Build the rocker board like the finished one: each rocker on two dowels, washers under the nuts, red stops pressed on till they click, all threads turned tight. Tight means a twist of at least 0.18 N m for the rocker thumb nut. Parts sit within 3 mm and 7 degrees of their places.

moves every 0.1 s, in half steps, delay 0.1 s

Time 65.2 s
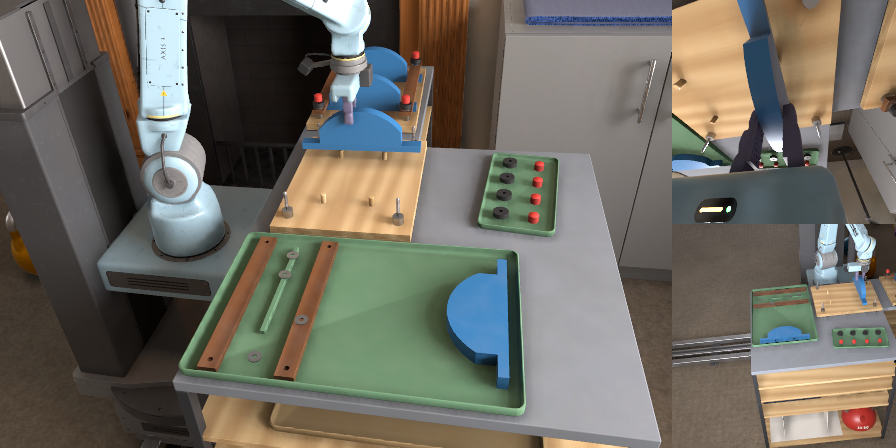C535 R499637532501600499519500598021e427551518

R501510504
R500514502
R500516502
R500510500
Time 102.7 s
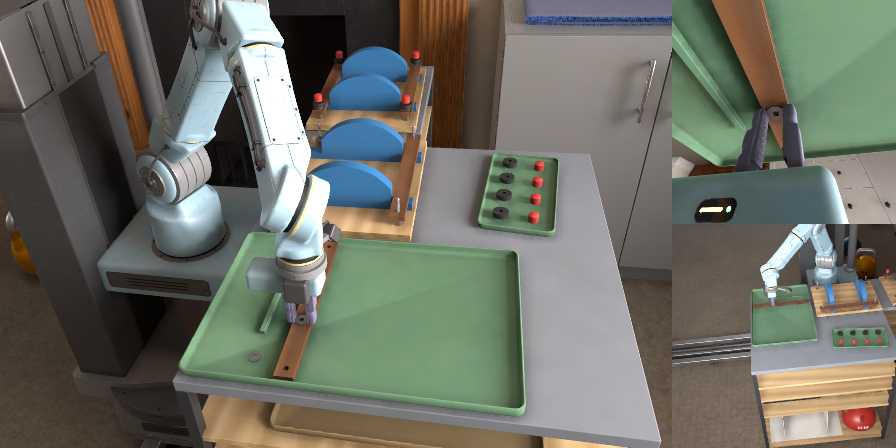C535 R481660414500600500598500481018e457569480

hold
hold
hold
hold
R502482502
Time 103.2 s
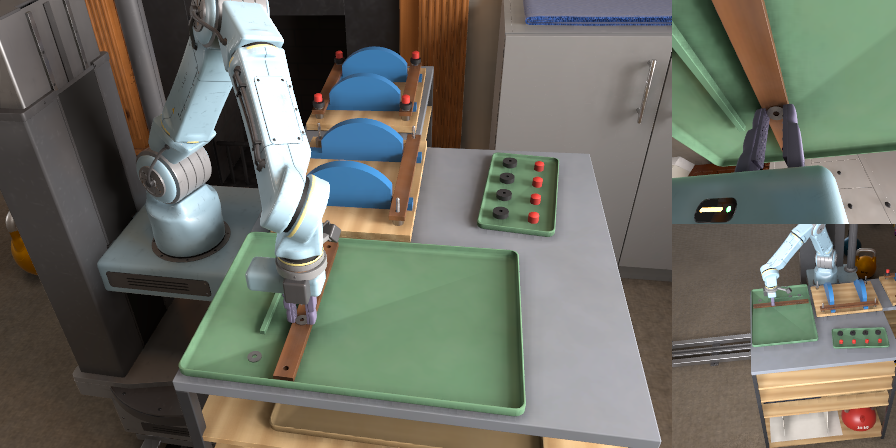C535 R481660414500600500598500481018e457569480

R507468507
R518468527
R534480547
R549480570e505486551
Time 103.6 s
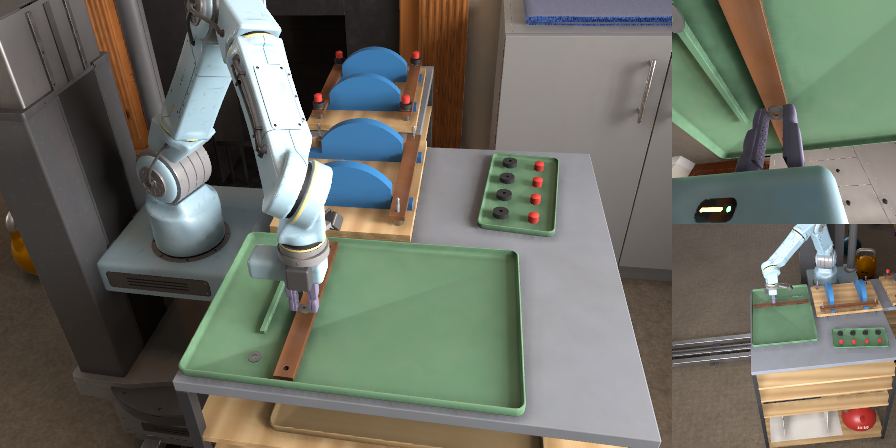C535 R483655416500600500598500481018e456566483

R559478583
R562476590
R562478588
R564478588
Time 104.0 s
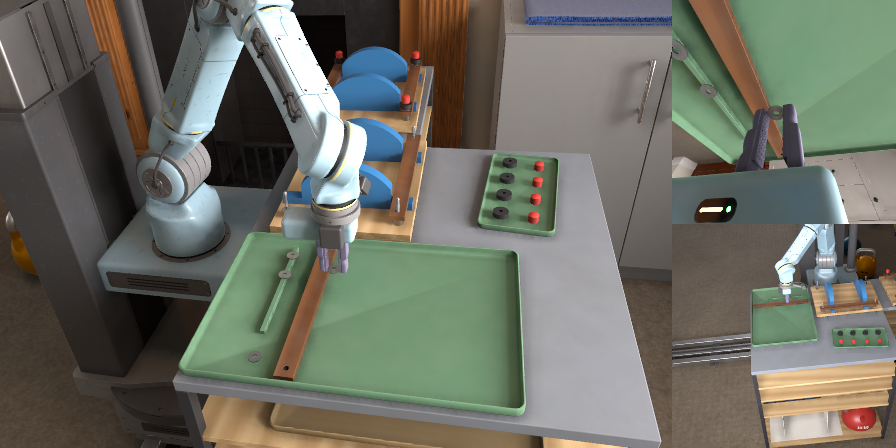C535 R495651433500600499598500481018e456563495

R564478588
R562478588
R562478588
R557480579
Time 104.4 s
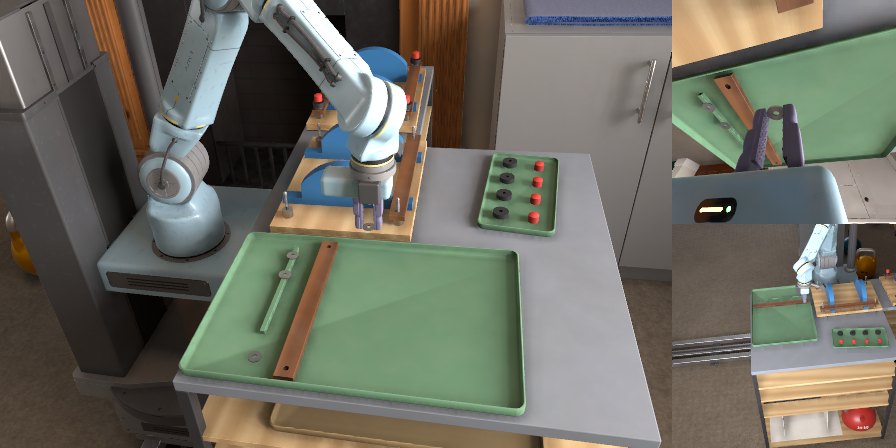C535 R509646453500600500598500481018e456561505

R551484570
R532498547
R517510523
R507512507
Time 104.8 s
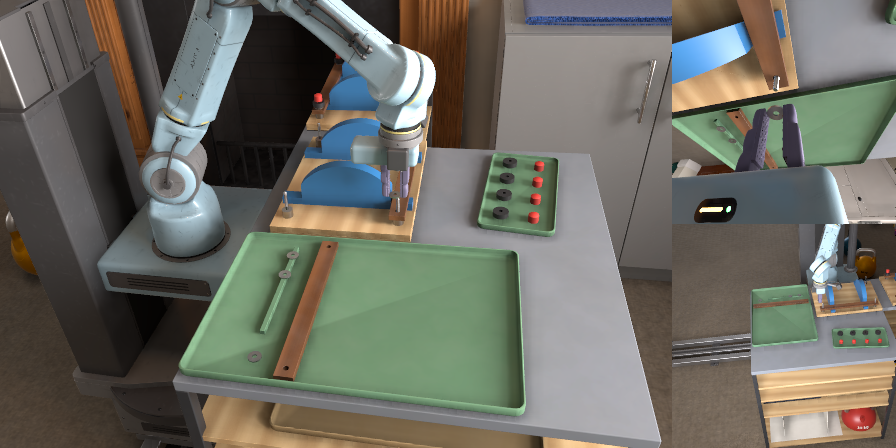C535 R519643468500600500598500481018e457561512

hold
hold
hold
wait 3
R499500506
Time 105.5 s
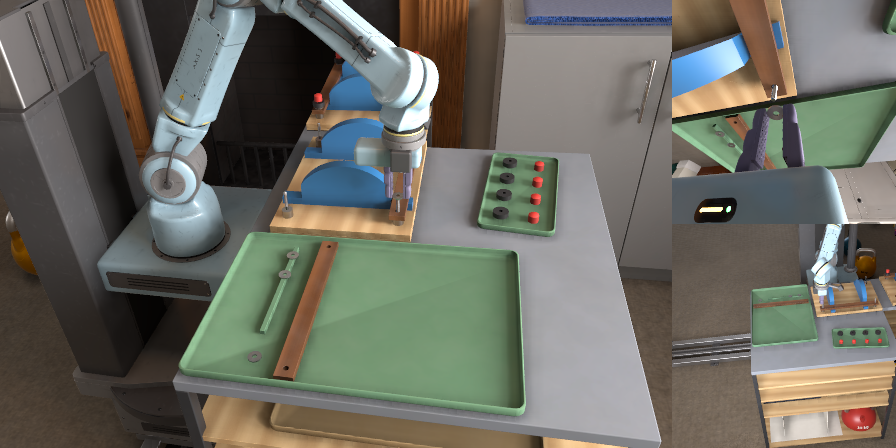C535 R520644469500600500598500481018e458562512

R500502512502500500500
R502502512
R501504508
R501508506
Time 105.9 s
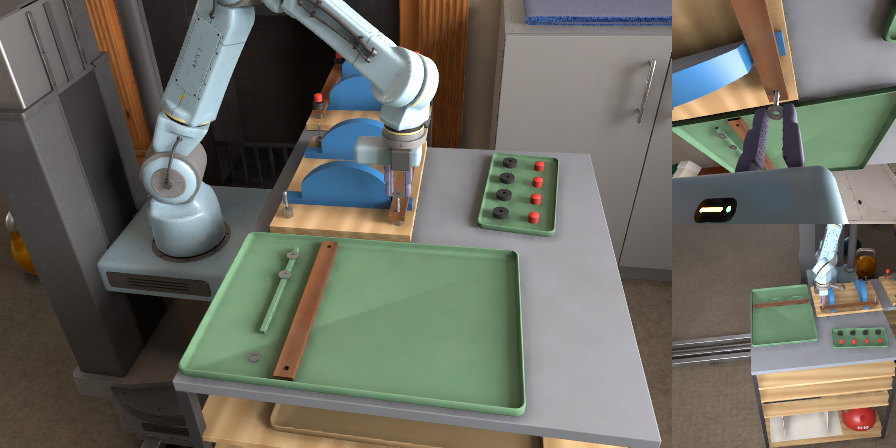C535 R520645471500600501598500481018e458562512

R501510504
R500508500
R498508498
R498508498
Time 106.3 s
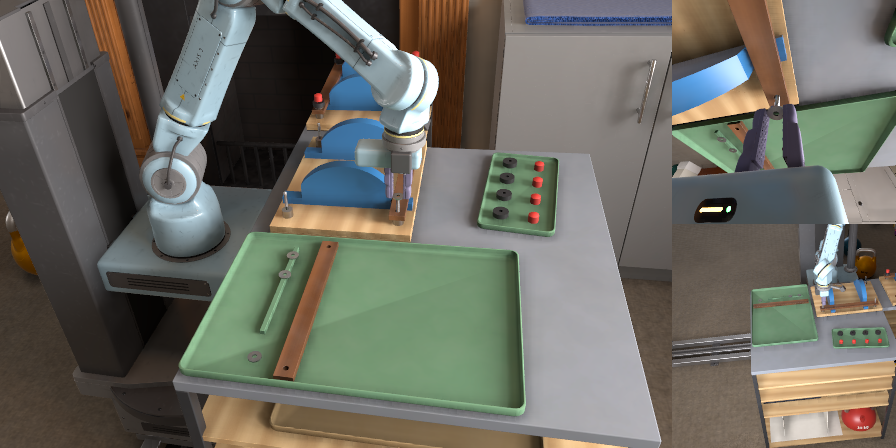C535 R520646472500600501598500481018e459562513

R500508500
hold
R500502500
hold
